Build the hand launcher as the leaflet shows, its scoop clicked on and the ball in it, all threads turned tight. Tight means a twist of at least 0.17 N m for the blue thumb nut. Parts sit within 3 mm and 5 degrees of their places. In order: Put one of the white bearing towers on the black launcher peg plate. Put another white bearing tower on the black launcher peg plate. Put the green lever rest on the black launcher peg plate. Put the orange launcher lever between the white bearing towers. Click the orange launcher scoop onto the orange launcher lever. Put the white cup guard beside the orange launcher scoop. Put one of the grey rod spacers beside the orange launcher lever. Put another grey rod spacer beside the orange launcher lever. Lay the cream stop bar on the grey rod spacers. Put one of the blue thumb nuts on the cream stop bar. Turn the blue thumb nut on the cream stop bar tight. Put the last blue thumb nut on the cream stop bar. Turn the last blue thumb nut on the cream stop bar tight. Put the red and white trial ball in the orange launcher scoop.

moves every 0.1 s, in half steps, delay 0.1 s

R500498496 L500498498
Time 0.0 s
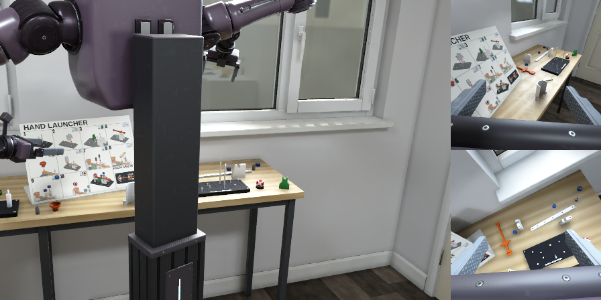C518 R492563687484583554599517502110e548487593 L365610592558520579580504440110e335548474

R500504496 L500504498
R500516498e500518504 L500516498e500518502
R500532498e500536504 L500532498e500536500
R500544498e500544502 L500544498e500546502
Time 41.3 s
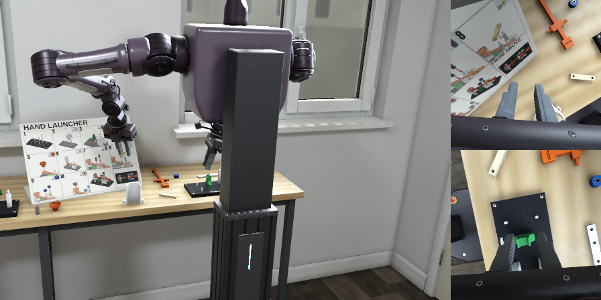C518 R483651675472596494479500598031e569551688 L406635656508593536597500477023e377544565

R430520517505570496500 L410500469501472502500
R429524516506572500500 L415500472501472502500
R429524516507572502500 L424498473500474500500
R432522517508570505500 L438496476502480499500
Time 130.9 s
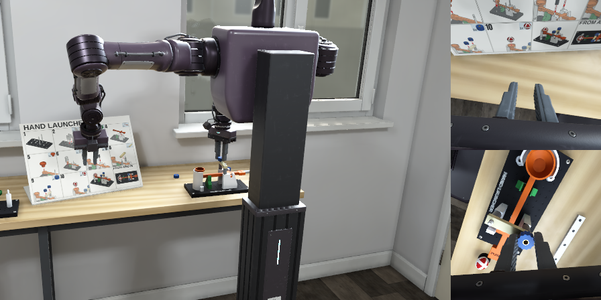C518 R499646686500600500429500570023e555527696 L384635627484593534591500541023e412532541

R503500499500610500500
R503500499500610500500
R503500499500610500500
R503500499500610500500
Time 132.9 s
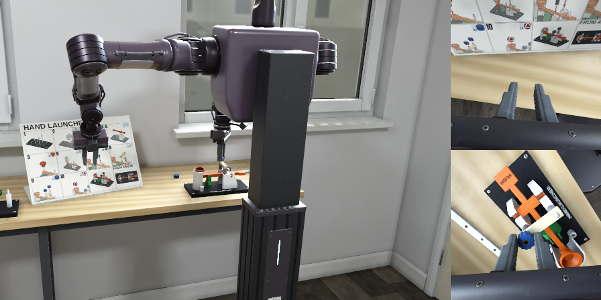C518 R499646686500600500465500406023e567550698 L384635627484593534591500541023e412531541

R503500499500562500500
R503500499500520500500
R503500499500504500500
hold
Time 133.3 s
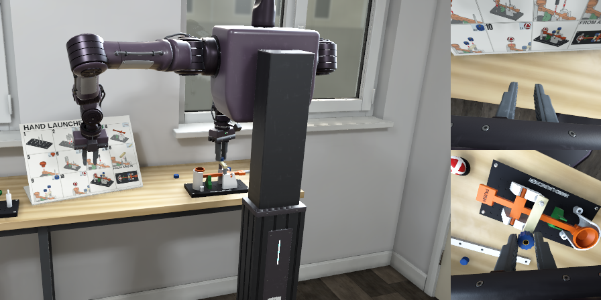C518 R499646686500600500432500427023e568552697 L384635627484593534591500541023e412531541

hold
R503500499500500500510
R503500499500500500508
hold
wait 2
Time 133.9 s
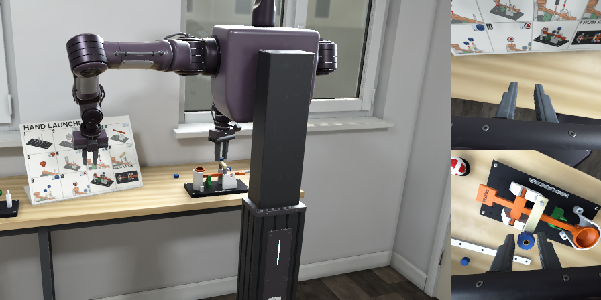C518 R499646686500600500431500427031e568552697 L384635627484593534591500541023e412531541

hold
R503498499500492500500
R503498499500452500500
R503498499500410500500e486474504
R503498499500392500500
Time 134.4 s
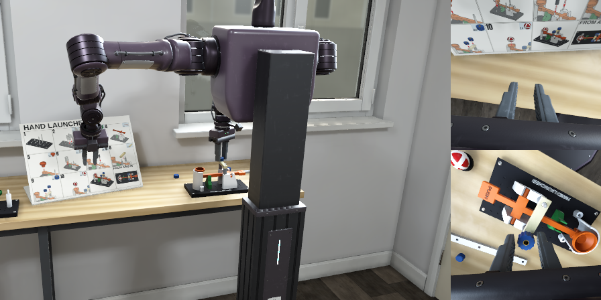C518 R499646686500600500444500417031e567551697 L384635627484593534591500541023e412531541

R503500499500390500500e486470504
R501500498499390502500
R502498501499388502500e480466502
R504498499500388500500
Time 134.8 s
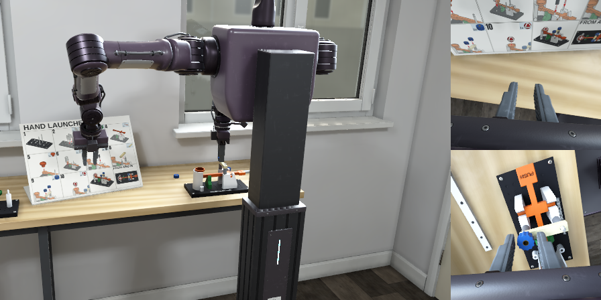C518 R499647686500600500525500403031e564545698 L384636627484593534591500541023e412531541

R503498499500390500500
R503498499500390500500e475468498
R503498499500388500500
R503498499500388500500
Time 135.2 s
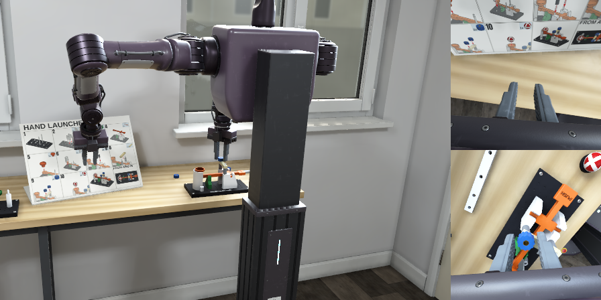C518 R499646686501600500590499456031e560537698 L384636627484593534591500541023e412532541

R503498499499390502500e477462494
R503498499499390502500 Le497502503
R503498499500390500500
R503500497500390500500e487486495
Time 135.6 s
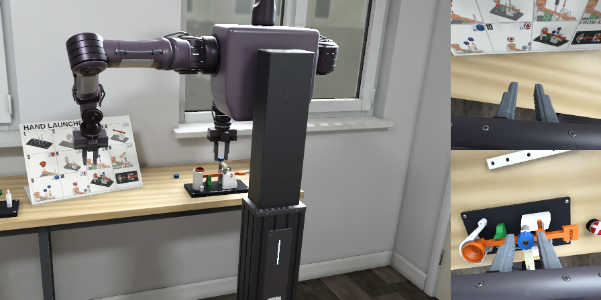C518 R499646686500600500592500539031e555528697 L384635627484593534591500541023e412531541

R503498499499390502500e500500500
R502500501500390500500e498502499
R503498499500388500500e494500498
R503498499500388500500e496498499
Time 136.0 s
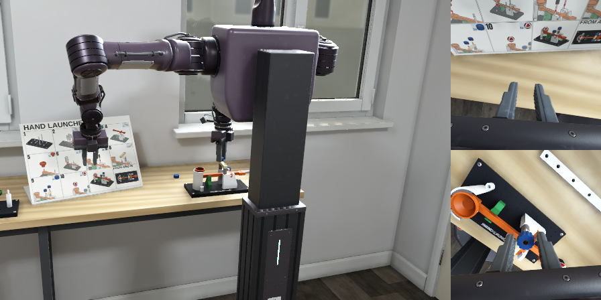C518 R499647686500600500541500591031e554527696 L384636627484593534591500541023e412532541

R503498499500390500500e498500499
R503498499500390500500e494500498
R503498499500390500500e496498499
R503500499499390502500e498502499
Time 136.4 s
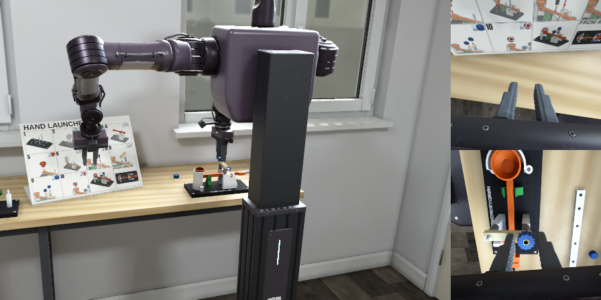C518 R499646686500600500457500590031e553526696 L384635627484593534591500541023e412532541

R503500499498388499469e492496497
R502498501500388500500
R503498499500398500500
R501498496500438500500
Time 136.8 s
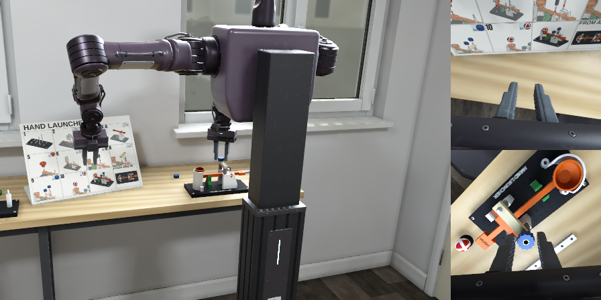C518 R499646686500600500401500516026e552524695 L384635627484593534591500541023e412532541

R503500497500486500500
R503500497500544500500
R503500497500590500500
R503500497500610500500
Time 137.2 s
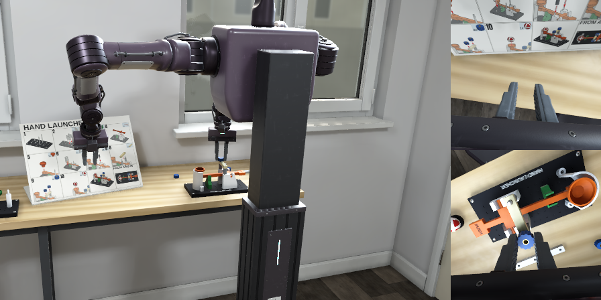C518 R499646686500600500400500503022e551522694 L384636627484593534591500541023e412532541

R503500497500614500500
R501500496499612502500
R501500498499612502500
R501500498500612500500
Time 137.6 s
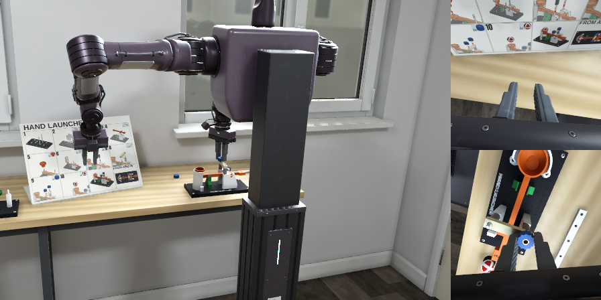C518 R499646686501600500436500577022e557531697 L384635627484593534591500541023e412532541

R501500498500612500500
R501500498502612501500
R501500498502612501500e513530500
R500500500502610501500
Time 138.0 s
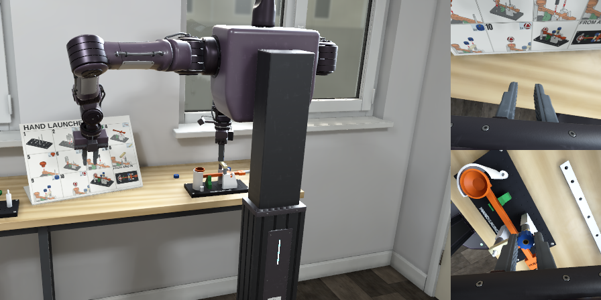C518 R500646686501600500517500599022e562539698 L384635627484593534591500541023e412532541

R500500500502610501500
R502500501502612501500
R502500501502612501500
R502500501502612501500
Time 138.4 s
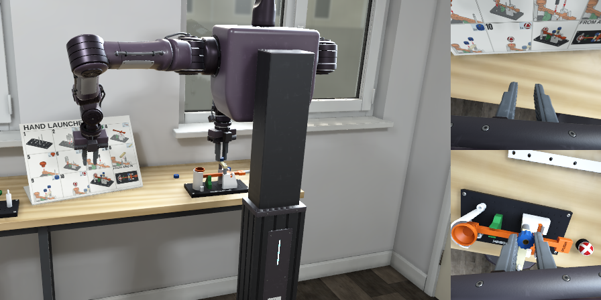C518 R499646686500600500586500551022e565546698 L384635627484593534591500541023e412532541

R502500501500610500500e503518497
R502500501500610500500e498504499
R502500501500610500500e494496500
R504500501500612500500e494496500
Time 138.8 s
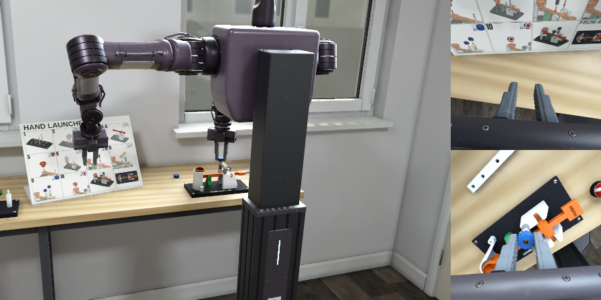C518 R499646686500600500595500469022e567550697 L384635627484593534591500541023e412532541

R504500501501612498500e494498500
R504500501501610498500e496506499
R504500499501610498500e496504499
R504500499500612500500e496502499
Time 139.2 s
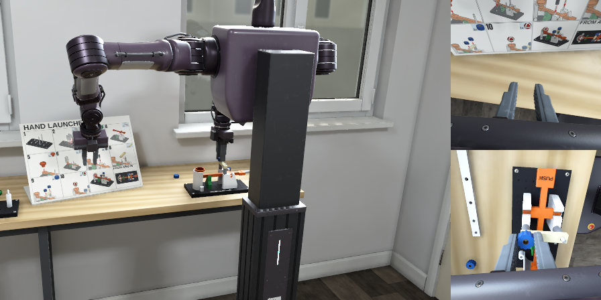C518 R499647686500600500548500412022e567550697 L384636627484593534591500541023e412532541

R504500499500612500500e494496500
R504500499500610500500e496502499
R504500499501602498500
R505500498501564498500
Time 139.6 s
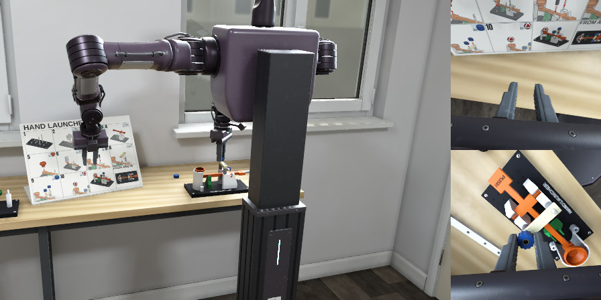C518 R499647686500600500465500406022e567550697 L384635627484593534591500541023e412532541

hold
R505500498500502500500
hold
hold
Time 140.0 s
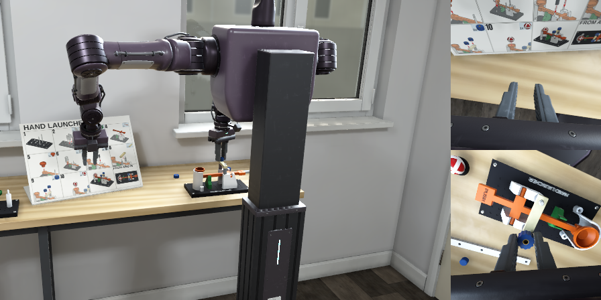C518 R499647686500600500431500427022e568553697 L384636627484593534591500541023e412532541

R505500498500500500510
R505500498500500500508e491492501
Re489488502
hold
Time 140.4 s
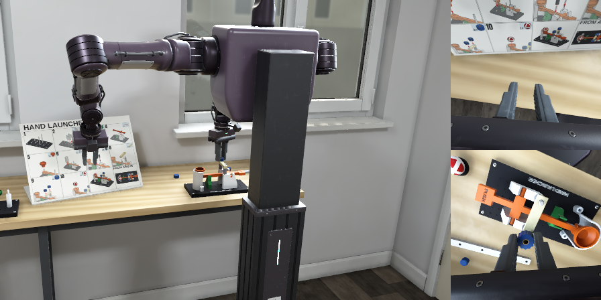C518 R499647686500600500431500428022e568552697 L384636627484593534591500541023e412532541

R501498498
hold
hold
hold
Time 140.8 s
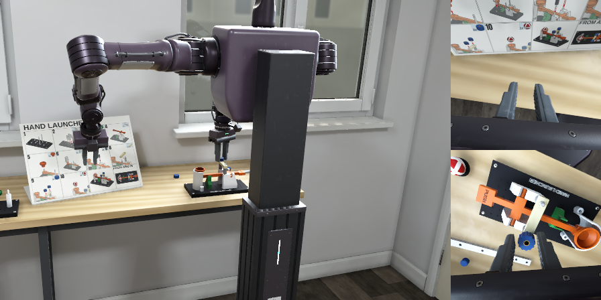C518 R499647686500600500431500427030e567551697 L384635627484593534591500541023e412532541

R503498499500492500500e491488501
R503498499500452500500e486474504
R503498499500410500500
R503498499500392500500
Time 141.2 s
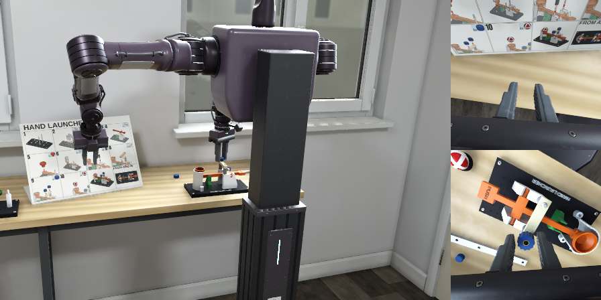C518 R499647686500600500444500417030e566548698 L384635627484593534591500541023e412532541

R502498501500388500500
R503498499500388500500
R503500499499390502500
R503500499499390502500
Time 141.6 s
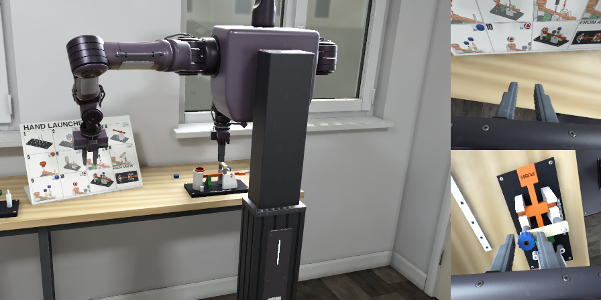C518 R499647686501600500525500403030e563542698 L384635627484593534591500541023e412532541

R503498499500390500500e475468498
R503498499500390500500 Le496498505
R501498498500388500500
R503498499500388500500
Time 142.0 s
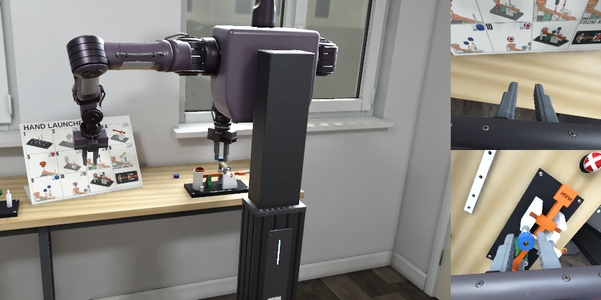C518 R499647686501600500590499456030e559535698 L384635627484593534591500541023e412532541

R503498499499390502500e474466491
R503498499499390502500 Le496500505
R503498499500390500500e485480495
R503498499500390500500e492494497
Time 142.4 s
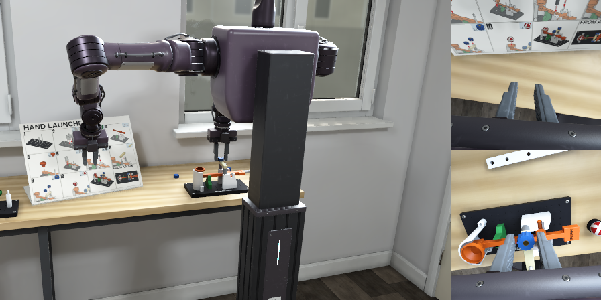C518 R499647686500600500592500539030e554527696 L384636627484593534591500541023e412532541

R504500499500388500500e498502499
R503498499499388502500e500504500
R503498499499390502500e496500499
R503500499500390500500e494502498
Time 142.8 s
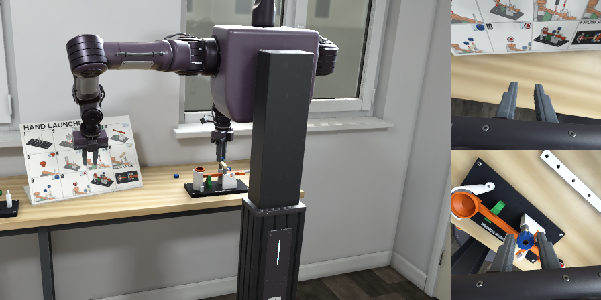C518 R499647686500600500530500595030e554526696 L384635627484593534591500541023e412532541

R501500498500390500500e498506499
R501498498500390500500e498502499
R502496501500388500500e496496499
R504498499500388500500e496500499
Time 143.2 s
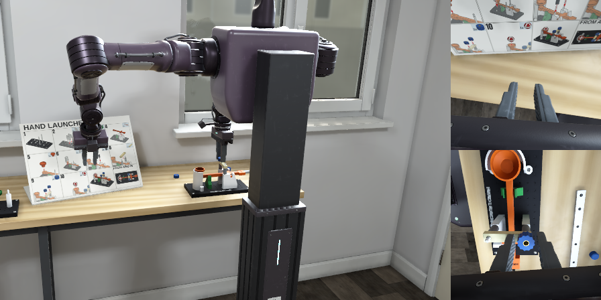C518 R499647686500600500448500585030e553526696 L384636627484593534591500541023e412532541

R503500499500390500487
R503500499500390500500
R503498499500396500500
R503498499498436499500
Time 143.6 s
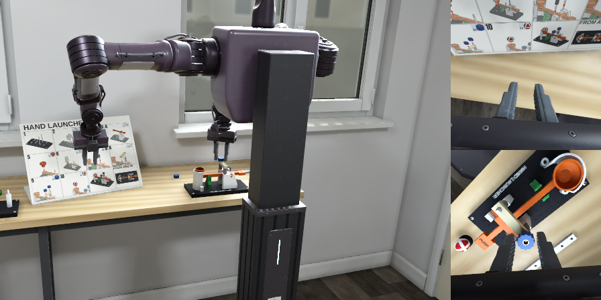C518 R499647686500600501401500516030e551523694 L384635627484593534591500541023e412532541

R503498499500488500500
R503500499500546500500
R503500499500590500500
R503500499500608500494
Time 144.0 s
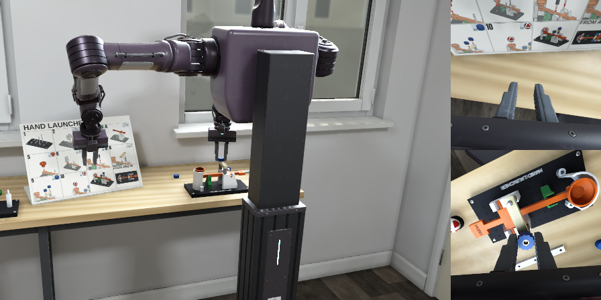C518 R499647686500600500400500503023e550522694 L384635627484593534591500541023e412532541

R503498499500612500500
R503498499500612500500
R503498499500612500500
R503498499500612500500
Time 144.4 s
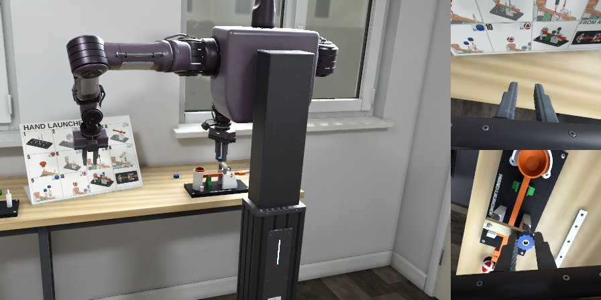C518 R499647686501600500436500577023e556530697 L384635627484593534591500541023e412532541

R503498499502610501500
R503498499502610501500
R503498499500610500500
R503498499500610500500
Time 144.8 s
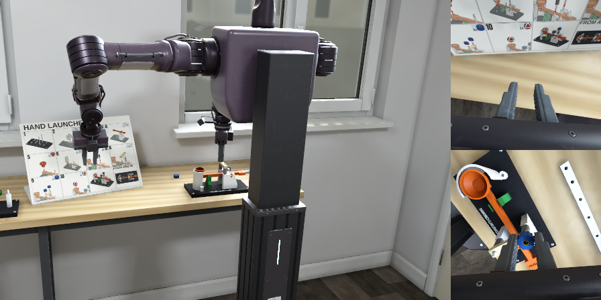C518 R499647686500600500517500598023e561538698 L384635627484593534591500541023e412532541

R503498499502612501500
R503498499502612501500
R502498501500610500500e506526496
R502498501500610500500
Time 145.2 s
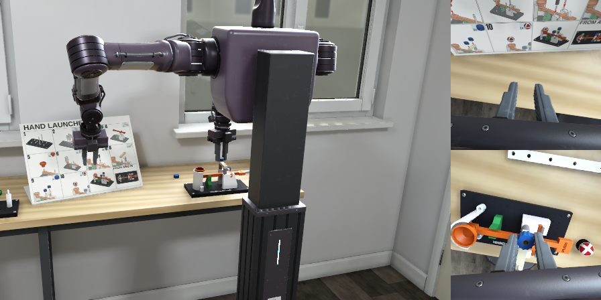C518 R499647686500600500586500551023e565546698 L384635627484593534591500541023e412532541

R502498501502610501500e506522496
R502498501502612501500e496504499
R503498499500612500500e496502499
R503498499500610500500e496504499
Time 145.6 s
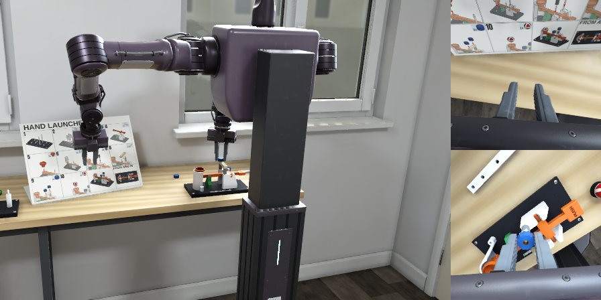C518 R499647686500600500595500468023e567550697 L384635627484593534591500541023e412532541

R503498499500610500500e494498500
R503498499500610500500e496498501
R503498499500612500500e494496500
R504498499500612500500e496502499
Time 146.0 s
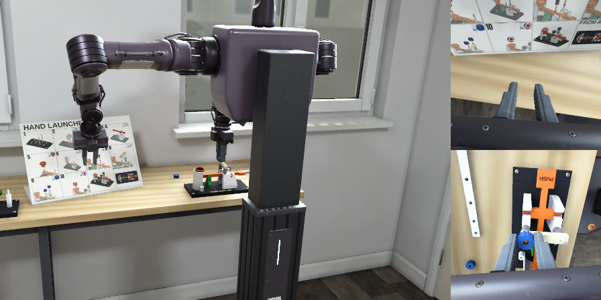C518 R499647686500600500539500408023e567550697 L384636627484593534591500541023e412532541

R503498499500610500500e496502499
R503498499500610500500e496504499
R503498499500604500500
R503498499500564500500
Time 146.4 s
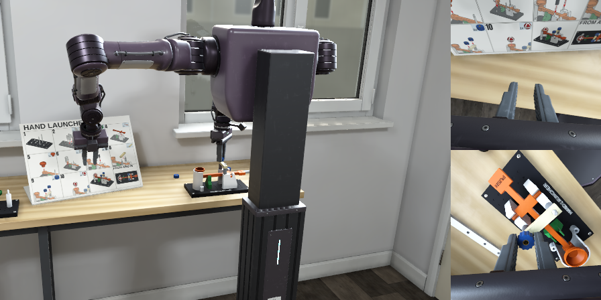C518 R499647686500600500455500411023e567551697 L384635627484593534591500541023e412532541

R503498499500520500500
hold
hold
R503498499500500500510
R503498499500500500508
